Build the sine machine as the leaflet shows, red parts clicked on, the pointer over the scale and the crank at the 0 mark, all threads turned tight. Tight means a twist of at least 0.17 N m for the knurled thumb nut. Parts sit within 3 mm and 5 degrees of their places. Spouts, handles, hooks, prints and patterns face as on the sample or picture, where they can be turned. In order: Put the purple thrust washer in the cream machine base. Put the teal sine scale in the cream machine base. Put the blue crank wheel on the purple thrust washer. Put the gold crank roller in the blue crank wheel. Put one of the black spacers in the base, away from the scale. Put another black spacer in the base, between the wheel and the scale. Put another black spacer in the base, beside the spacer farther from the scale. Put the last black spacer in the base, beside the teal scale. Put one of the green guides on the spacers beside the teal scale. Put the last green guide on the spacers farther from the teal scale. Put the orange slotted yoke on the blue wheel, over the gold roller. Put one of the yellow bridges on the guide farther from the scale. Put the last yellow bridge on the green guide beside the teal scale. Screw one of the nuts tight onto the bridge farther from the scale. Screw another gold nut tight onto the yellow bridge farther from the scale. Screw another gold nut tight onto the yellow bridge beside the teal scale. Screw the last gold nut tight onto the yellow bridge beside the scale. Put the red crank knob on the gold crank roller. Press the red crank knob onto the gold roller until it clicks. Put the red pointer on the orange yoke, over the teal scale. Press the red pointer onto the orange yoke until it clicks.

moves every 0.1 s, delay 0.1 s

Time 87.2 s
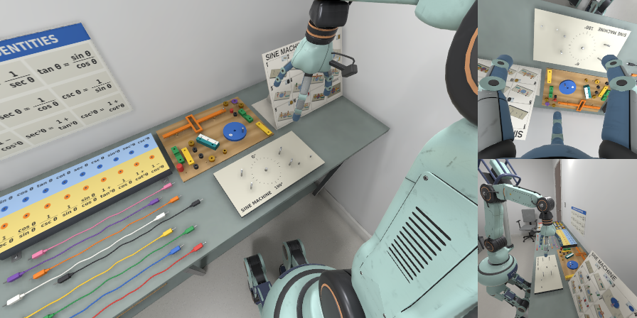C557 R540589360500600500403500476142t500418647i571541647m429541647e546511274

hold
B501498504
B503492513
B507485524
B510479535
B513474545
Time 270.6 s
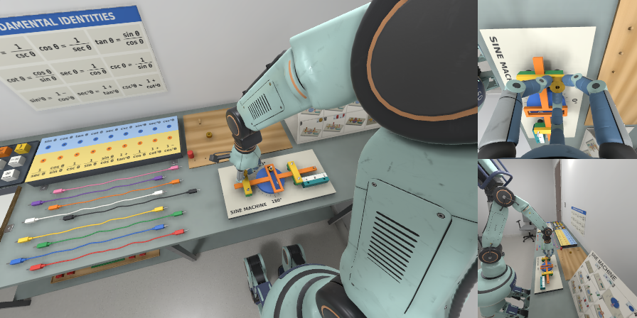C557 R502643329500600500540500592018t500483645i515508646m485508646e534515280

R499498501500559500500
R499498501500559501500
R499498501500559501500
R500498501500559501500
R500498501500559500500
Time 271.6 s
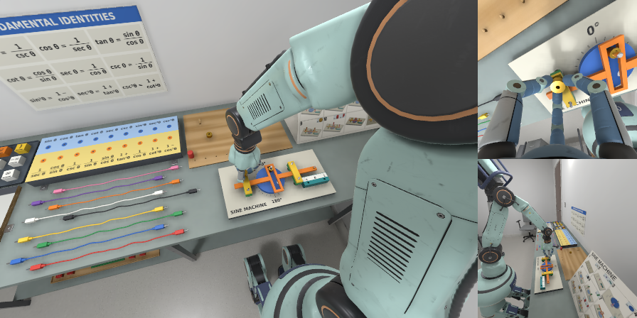C557 R502643329500600501571501429022t500482646i517509646m483510646e534515280

Rt500493500i505503500m495503500
R500500500500500500500
R500500500500496500500
R500500500500477500500
R500500500500456500500t500500501
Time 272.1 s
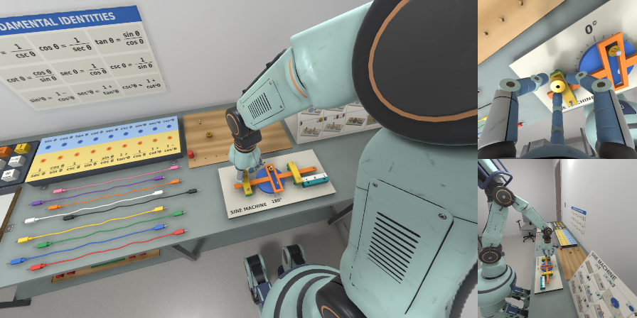C557 R502642329500600501571501430034t500475646i522512646m478513646e534515280

R500501500500447499500
R500501500500446499500
R500500500500445500500
R500500500500444500500
R501500500500445500500
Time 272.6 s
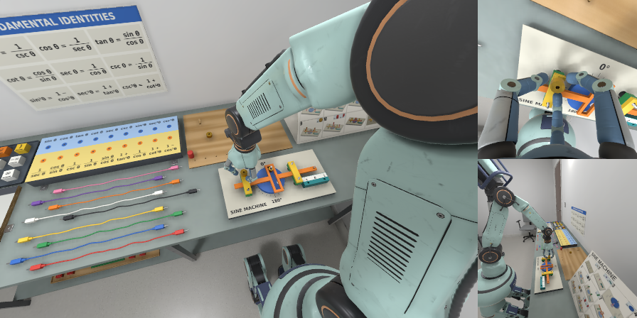C557 R502643329500600500599500516035t500475647i522512646m478513646e534515280

R500500500500445500500
R500500500500445500500
R500500500501445499500
R500500500501444499500
R500500500500445500500
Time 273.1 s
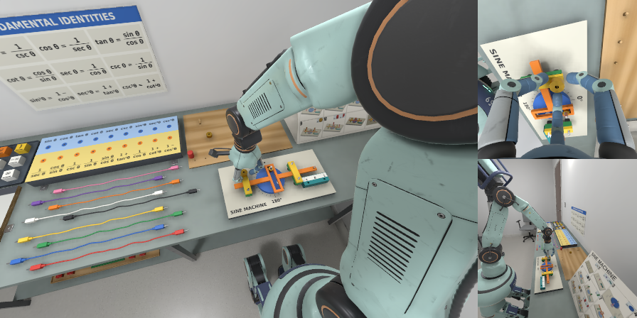C557 R502643329500600501536499593035t500475647i522512646m478513646e534515280

R500500500500445500500
R500500500500444499500
R500500500500444499500
R500500500500445499500
R500500500500445499500
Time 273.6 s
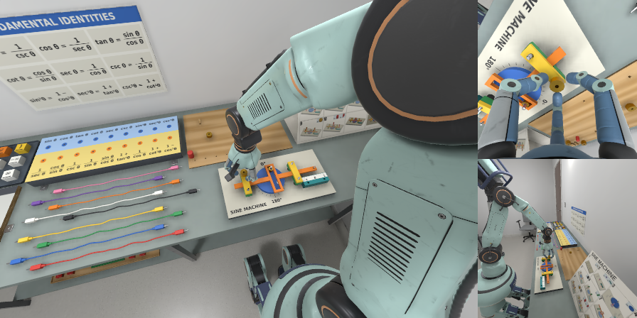C557 R502643329500600501429499571035t500475647i522512646m478513646e534515280

R500500500500446500500
R500500500500445500500
R500500500500445499500
R500500500500445499500
R500500500500445500500
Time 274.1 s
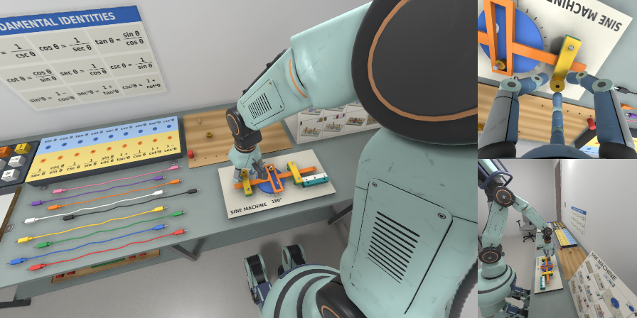C557 R502643329500600500401500486035t500475647i522512646m478513646e534515280

R500500500500445500500
R500500500501444500500
R500500500501445499500
R500500500500445499500t500506500i496498500m504497500
R500500500500446500500
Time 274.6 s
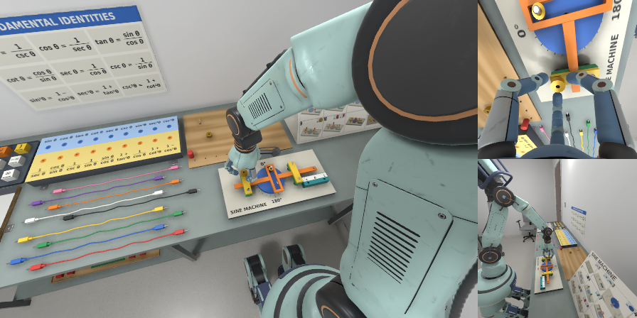C557 R502643329500600501472501404034t500475647i522512646m478513646e534515280

R500500500500449500500t500506500i496498500
R500500500500465500500t500504500i496498500m504498500
R500500500500483500500t500503500i496498500m504498500
Rt500503499i497498499m503498499
Rt500507497i492495496m507496496
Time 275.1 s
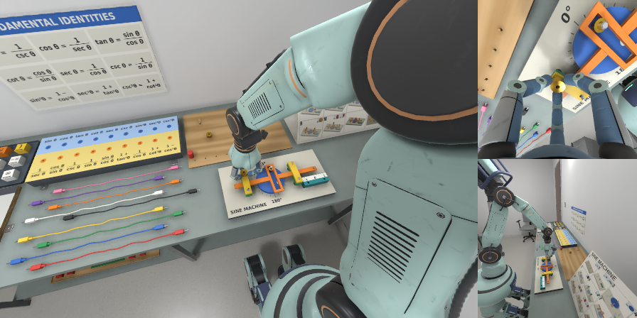C557 R502643329500600500534500406022t500482647i517510647m483510647e534515280

Rt500510495i489493494m511494494
hold
R500499500500504500500
R500499500500524500500
R500499500500547500500
R500499500500557500500t500509496i489494494m510493494
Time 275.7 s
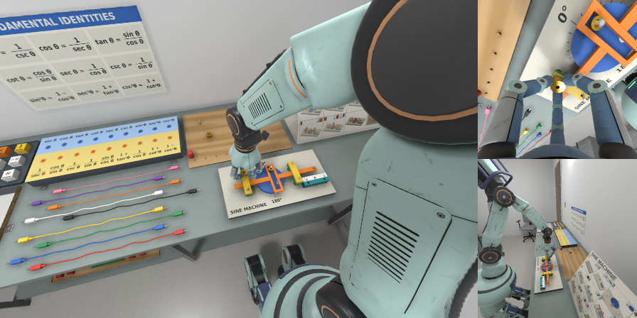C557 R502643329500600500511500401019t500484646i516509646m485510646e534515280

R500499500500559500500t500510495i487493493m512492493
R500499500500559501500t500512494i485492492m513491492
R500499500500559501500i484492491m514490492
R500499500500559501500
R499499500500559500500
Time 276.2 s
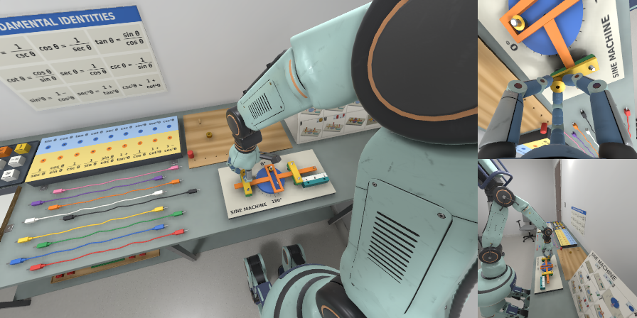C557 R502643329500600501416500446019t500484646i516509646m485509645e534515280

R499499500500559500500
R499499500500559501500
R500499500500559501500
R500499501500559501500
R499499501500559501500
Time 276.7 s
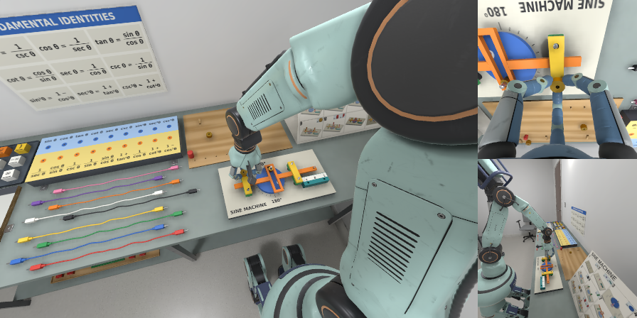C557 R502643329500600501415500552019t500483646i516509646m485509646e534515280

R499499501500558501500
R500499501500559501500
R500499501500560501500
R500499501500559501500
R500499501500559501500
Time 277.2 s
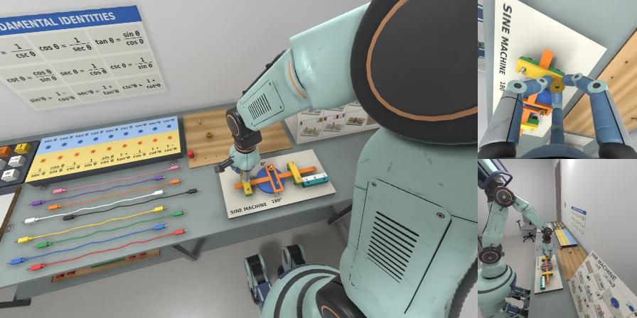C557 R502643329500600500509500600018t500483646i516508646m485508646e534515280

R500499501500559500500
R500499501500559500500
R500499501500560501500t500513493i485493492m513491492
R500498500500559501500
R500498500500558500500
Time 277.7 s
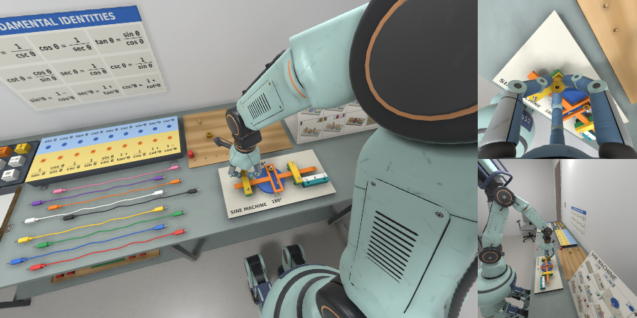C557 R502643329500600500593500536018t500483646i515509646m485508646e534515280

R500499500500559500500
R500499500500560500500
R500498500500556500500t500509496i489494494m510493494
R500498500500539500500t500503498i496498498m504497498
R500498500501520500500t500499500i501500500m499500500
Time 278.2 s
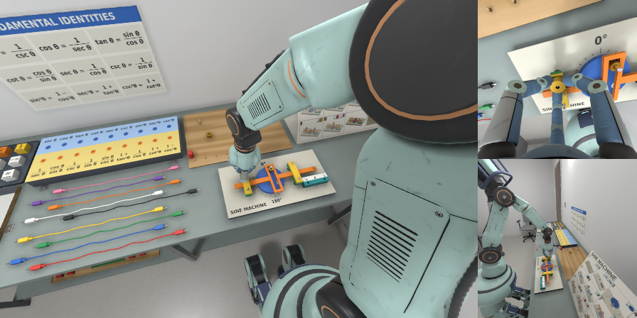C557 R502643329500600500582500442019t500484646i516509646m484509646e534515280

R500499500501508500500t500497500i503501500m497501500
R500499500t500495500i504502500m496502500
Rt500493500i505504500m495503500
Ri504503500
Ri502502501
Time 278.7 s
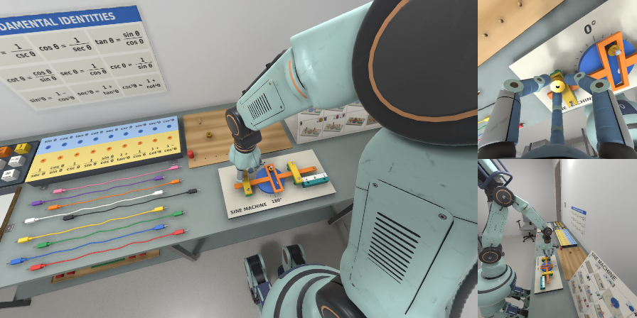C557 R502643329500600501569501428029t500478646i520511646m480511646e534515280

hold
R500501499
hold
R500501500
hold
hold
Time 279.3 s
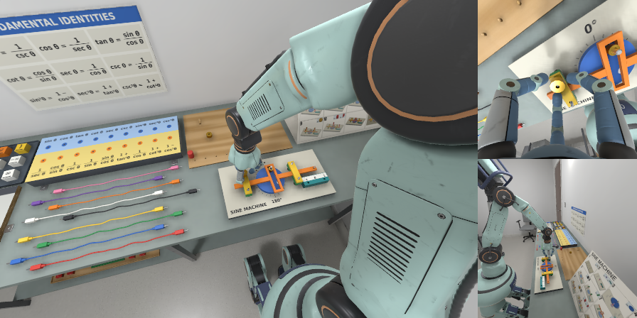C557 R502643329500600501570501428035t500475646i522513647m478513646e534515280

hold
R500500500500478500500
R500500500500454500500
R500500500500446500500
R500500500500445499500
R500500500500444499500
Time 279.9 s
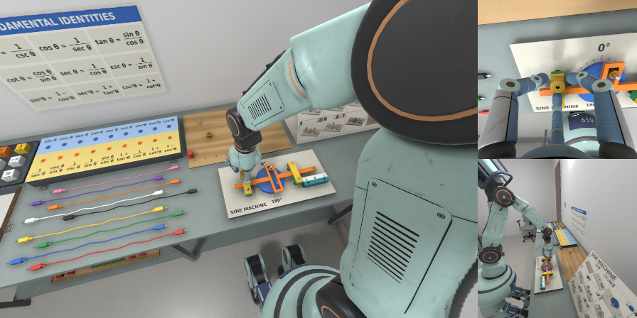C557 R502643329500600501597501474035t500475646i522513647m478513646e534515280

R500500500500445500500
R500500500500446500500
R500500500500444499500
R500500500500444499500
R500500500500445500500
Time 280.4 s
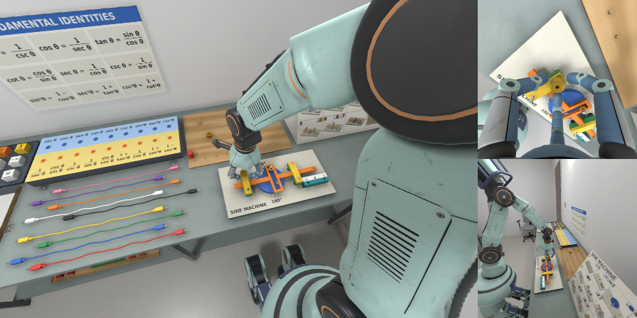C557 R502643329500600500563499578035t500475646i522513647m478513646e534515280

R500500500500445500500
R500500500500445500500
R500500500500445499500
R500500500500445499500
R500500500500445500500
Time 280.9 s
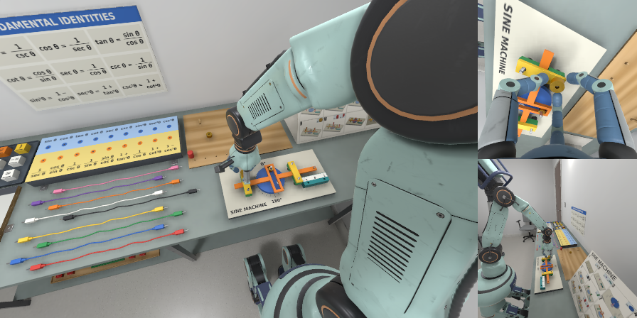C557 R502643329500600500475500597035t500475646i522513647m478513646e534515280

R500500500500445500500
R500500500500445499500
R500500500500445499500
R500500500500444500500
R500500500500445500500
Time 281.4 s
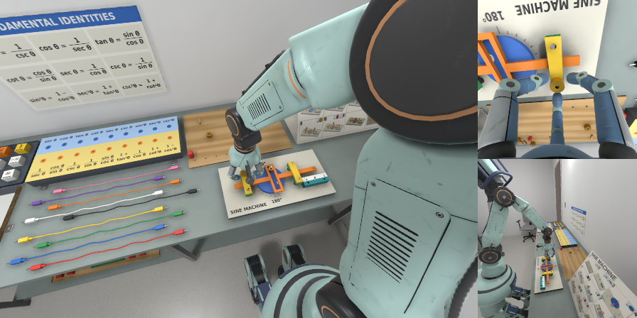C557 R502643329500600500404500527035t500475646i522513647m478513646e534515280

R500500500501445500500
R500500500501445500500
R500500500500445499500
R500500500500445499500
R500500500500445499500
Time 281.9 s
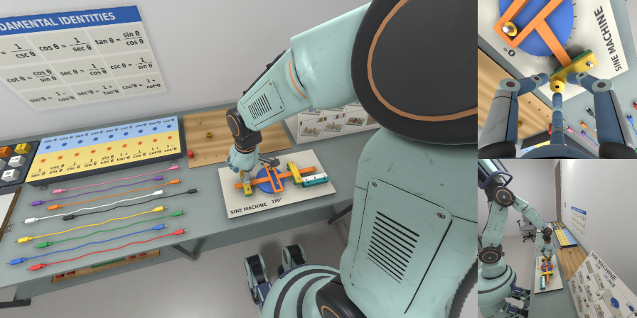C557 R502643329500600500436500424035t500475646i522513647m478513646e534515280

R500500500500445500500t500504501i495497500m504498501
R500500500500445500500
R500500500501448500500t500504500i495497500m504498500
R500500500501465500500t500506500i495497500m505497500
R500500500500485500500t500503499i497498498m504498498
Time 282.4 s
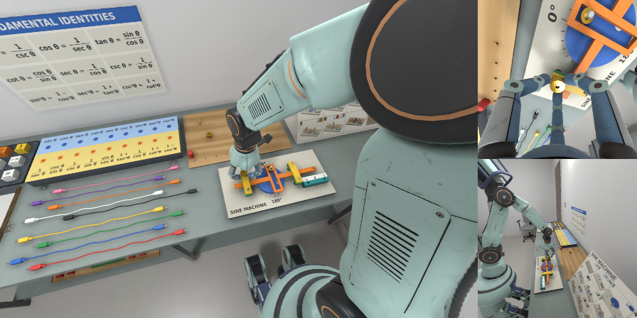C557 R502643329500600501528501404026t500479647i517510647m481511647e534515280

R500500500500495500500t500507498i492495496m509495496
Rt500509495i488493493m511493493
Ri489493494m510494495
Rt500509496i488493494m511494495
hold
hold
R500498500
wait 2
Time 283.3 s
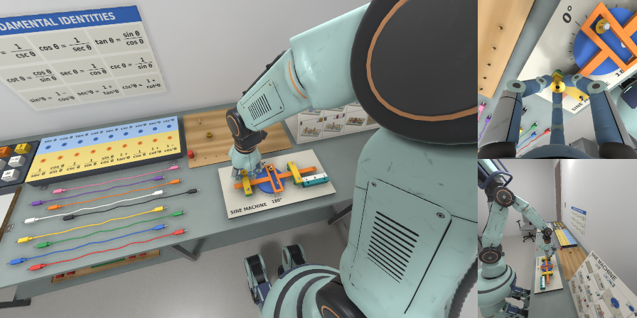C557 R502643329500600501535501406019t500482646i515509646m485509646e534515280

R500498500500523500500t500511495i486491492m513493493
R500498500500547500500t500512494i485490491m514492492
R500499500500556500500t500513494i484490491m515491492
R500499500500557501500
R500498500500557501500i483491491
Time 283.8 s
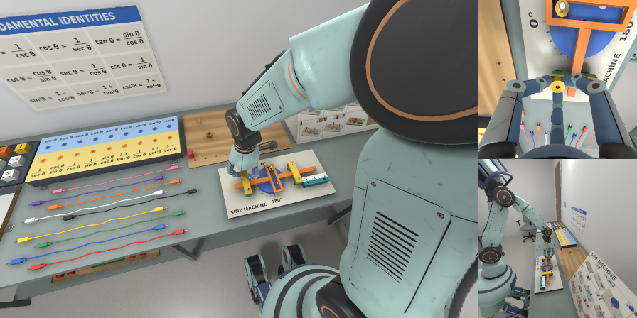C557 R502643329500600501470501405018t500482646i516508646m486509646e534515280

R500498500499557501500
R500499500499557500500
R500499500500558500500
R500498500500557501500
R500498500500557501500
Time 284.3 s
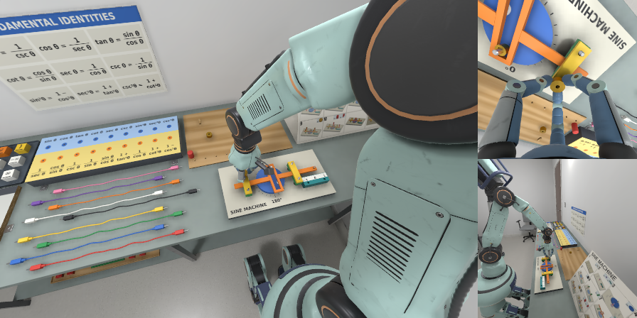C557 R502643329500600501402500481018t500482646i516508646m486509646e534515280

R499499500500557500500
R499499500500557500500
R500498500500556501500i481495491m512489492
R500498500500553501500
R500499500500538501500i480499491m511486492
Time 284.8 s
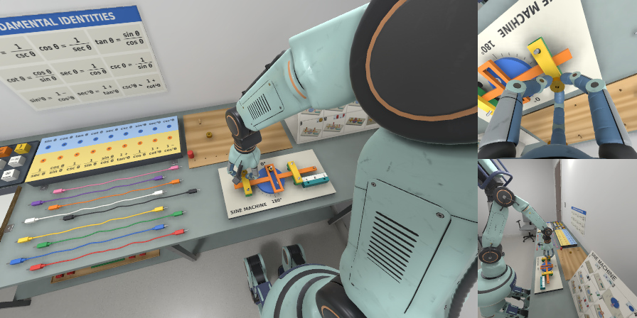C557 R502643329500600501436500576018t500483646i517504646m488511646e534515280

R500499500500521501500m510484492
R500498500500509500500i479501491
Ri479502491m509482491
hold
Rt501512494i478503491m509481491
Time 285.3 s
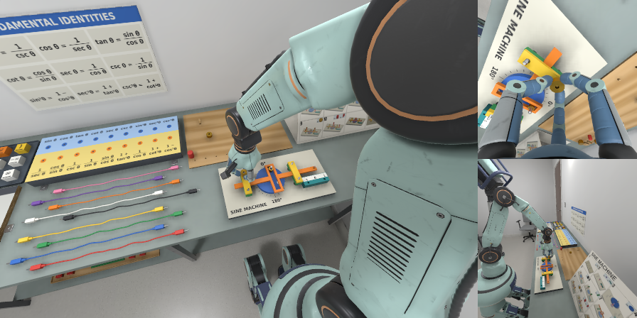C557 R502643329500600501459500591018t500483646i517504646m488512646e534515280

hold
R500499500500502500500t501512494i478503491m508480491
hold
R500499500500502500500
Rt501513494i486494492
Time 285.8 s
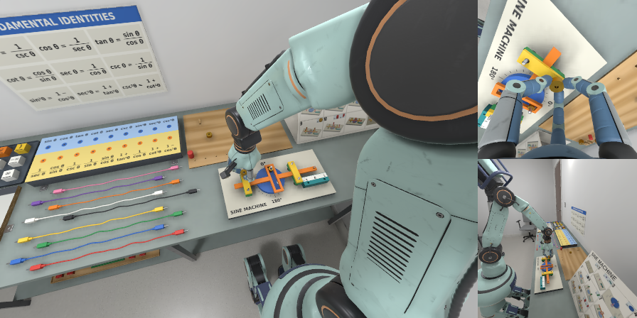C557 R502643329500600501460500592018t500482646i511512646m487511646e534515280

hold
Rt501513494i488492493m508481491
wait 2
R501499499500502500500
hold
Rt501514493i488492493
R500499499
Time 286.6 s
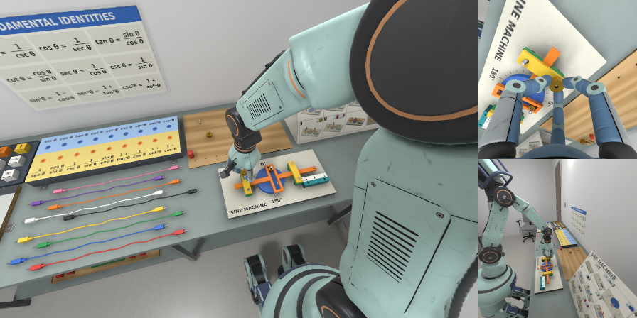C557 R502643329500600501462499592017t500482646i511511646m487510646e534515280

hold
R500499499500504500500t501514493i489491493
R500499499500519500500
R500499499500532501500
R500499499500528501500
R500499498500516500500
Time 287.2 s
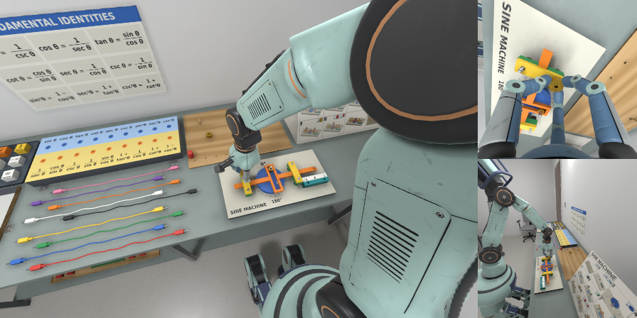C557 R502643329500600501490499600018t500481646i513509646m487510646e534515280

R500499498500507500500
hold
hold
Rt500508497i493497497m505493497
R499499499500502500500t500499500i499500500m501500500
Rt500498500i502501500m498501500
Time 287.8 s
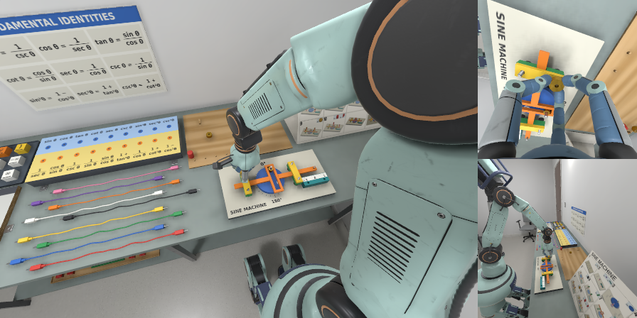C557 R502643329500600501499499600019t500481646i515509646m489512646e534515280

Rt500496500i503502500m496501500
R500500499t500492500i508504500m491502500
Rt500493500m489501500
Rt500496500
Rm496500500
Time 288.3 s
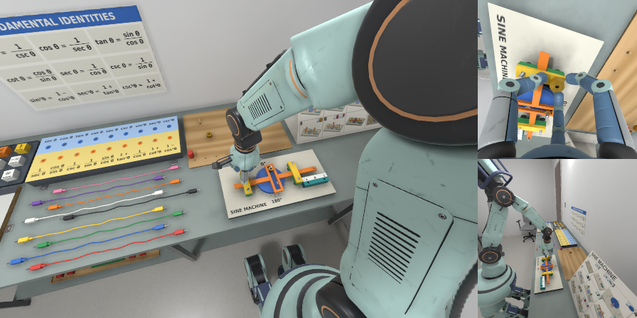C557 R502643329500600501501499600036t500472647i522513647m479514646e534515280

Rt500501500m499499500
R500501500
hold
hold
hold
R500496500
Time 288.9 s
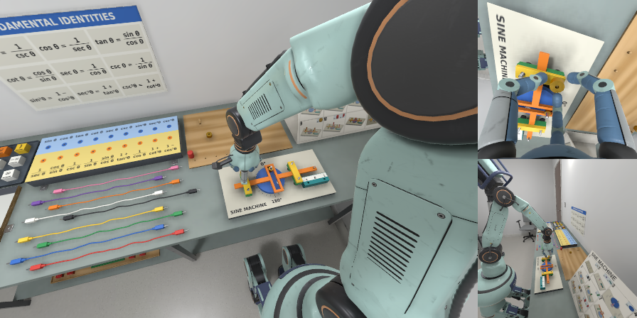C557 R502643329500600501501499600038t500473647i523513647m477514646e534515280

R500492501500499500500
R497488505500495500500
R493487510500490500500
R487489520500482500500t500504499i495497498m504498499
R481493529500474499500t500502500i499499500m502499501
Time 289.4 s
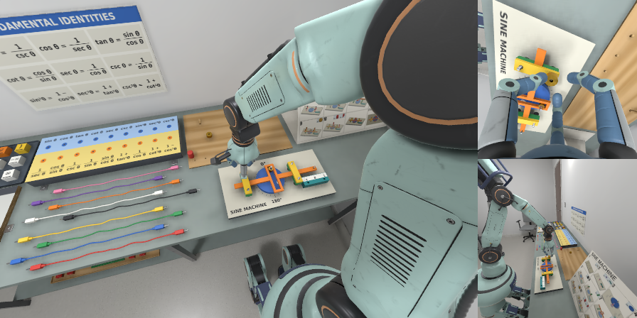C557 R500638332499600501489499599037t500473647i523513647m477513646e534514279

R475497537500466499500t500505498i494496498m505497498
R471499543500461500500t500499500i501501500m499500500
R468500548500459500500i501501501
R467500551501458500500t500498501m498501501
R467500550501457500500
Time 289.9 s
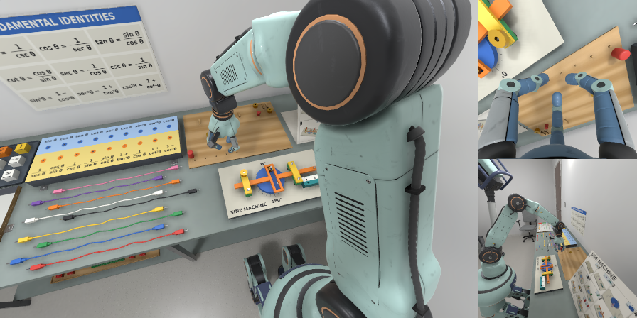C557 R483636358500600500423500564033t500475646i521512646m478512646e523527296

R468500547501458500500
R473502540501463500500
R477504534501468500500
R483507525501476501500
R489511517501483501500
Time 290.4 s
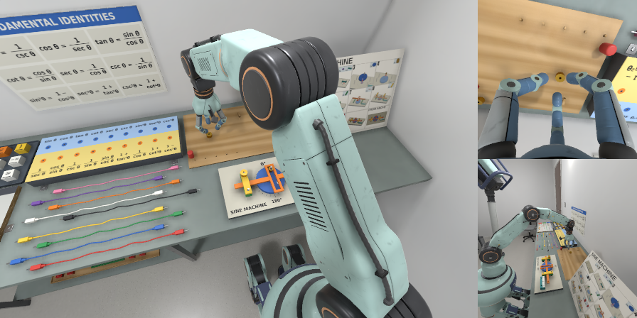C557 R469638378500600500400500505034t500475646i522513647m478512646e513545309

R494512510501490500500
R497512505501495500500
R498509502
R499506501
hold
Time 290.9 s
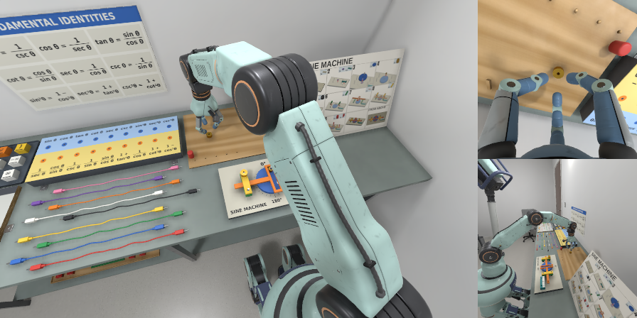C557 R467643381500600501400500494034t500475646i522513647m478512646e511550312

R500501500
hold
hold
hold
R500505499499500500500
R499512499
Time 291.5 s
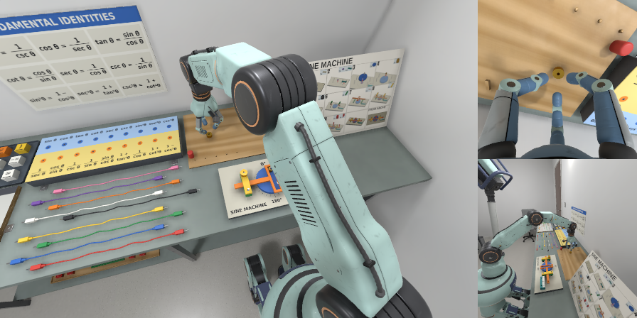C557 R467644381500600501400500494034t500475646i522513647m478512646e511550312

R499516500
R500517500
R500516500
R500514500t500505500i495497500m504498500
R500509500
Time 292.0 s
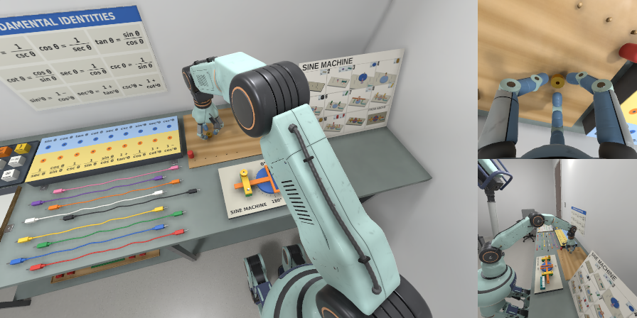C557 R467652381500600500400500494034t500475646i522513647m478512646e510554314

R500505500t500505500i495497500
R500502500t500505500i495497499m504498500
Rt500505500i495497499m504498500
Rt500505500i495497500
Rt500502499i497498499m502499499
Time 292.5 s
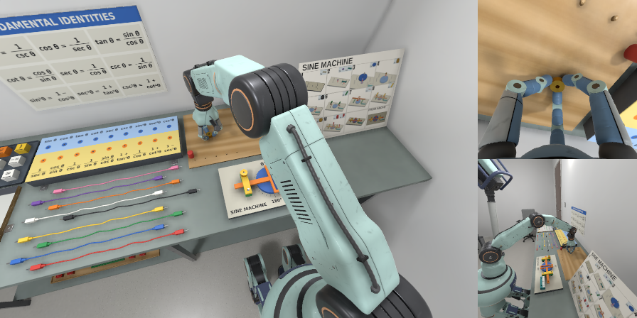C557 R467654381500600500400500494021t500482647i516509647m483510647e510555314

Rt500504497i493496496m507496496
Rt500508495i489493493m511494494
hold
hold
R503495495500495500500
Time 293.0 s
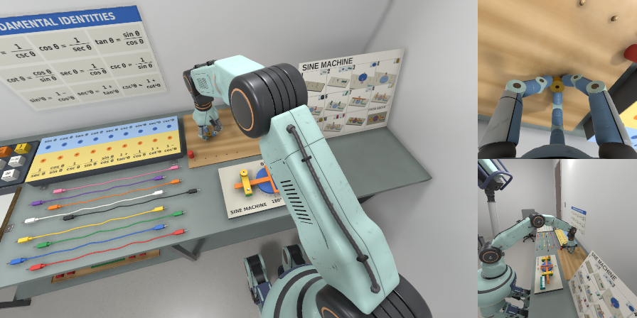C557 R467654381500600500400500494019t500483646i515508646m484509646e510555314

R507488488500489500500
R512481478500481500500
R517475470500474500500
R523472461499467500500
R527473453499462500500
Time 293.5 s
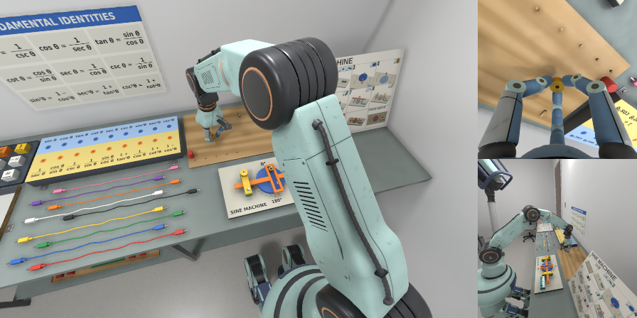C557 R475644367499600500411500455019t500483646i515508646m484509646e517538304

R530478448500459499500
R531483446500458499500
R531489445499458499500
R531493445499458499500
R530496448499459500500
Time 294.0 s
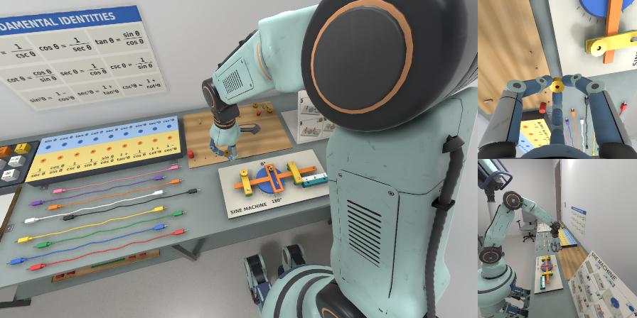C557 R490636342500600500460500408019t500483646i515508646m484509646e527520287

R529498450499459500500
R525499458499464499500
R521499465499469499500
R515500473499476500500
R510502481500483500500
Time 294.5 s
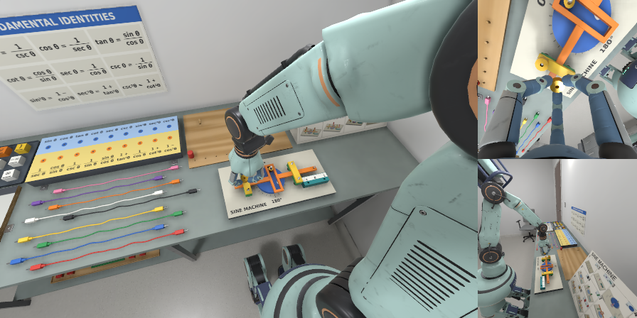C557 R504635317499600500530500405019t500483646i515508646m484509646e540509268

R506505490500490499500
R503507495499495499500
R501507498499498500500
R501505500
hold
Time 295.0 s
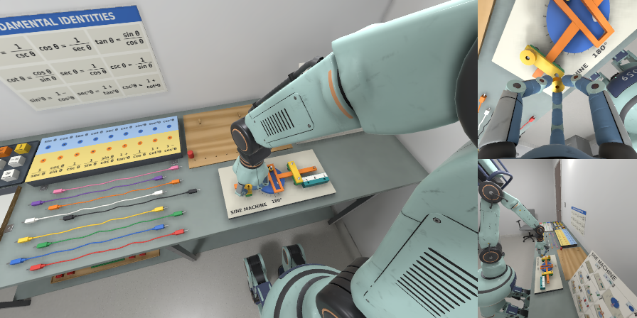C557 R506638314500600499540499408019t500483646i515508646m484509646e540509268

R500501500
hold
hold
hold
R500502501
R500504502501500500500
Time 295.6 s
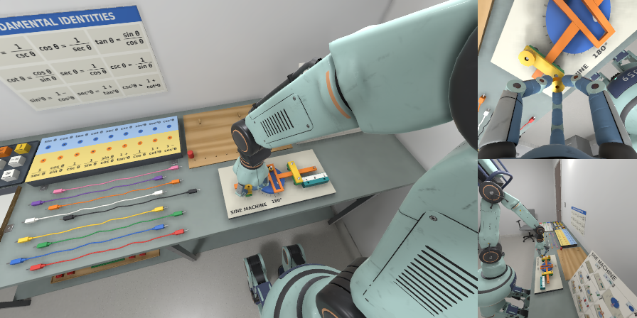C557 R506638314500600499540499408019t500483646i515508646m484509646e540509268

R500504501
R500503500
R500503500
R500504500
R500504500
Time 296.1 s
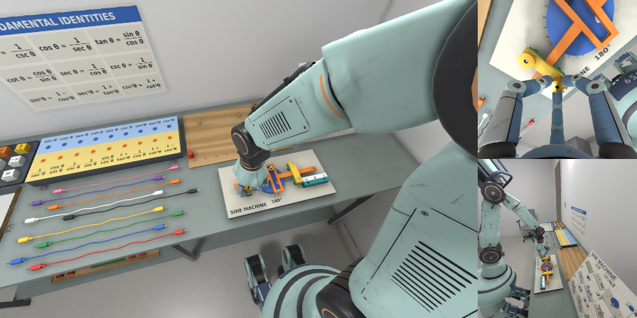C557 R506640314500600500540500408019t500483646i515508646m484509646e539510270

R500504500
hold
hold
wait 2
R500501500
R499501500500504500500
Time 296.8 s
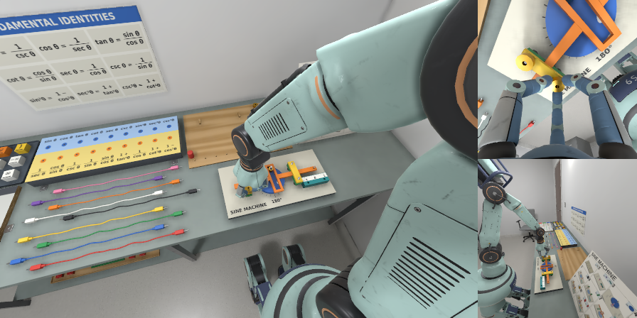C557 R506642314500600500540500408019t500483646i515508646m484509646e538510271

R499501500500525500500
R500501500500546500500
R500501499500556500500t500507497i488495494m508494496
R499501499500559501500
R499501500500560501500
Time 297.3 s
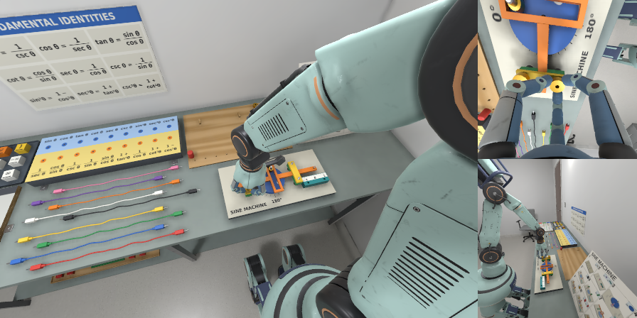C557 R506642314500600500462500407019t500482646i515507646m485509645e538510271

R499501500500559500500
R499501500500558500500
R499501500500559501500
R499501500500559501500
R499501500499559501500
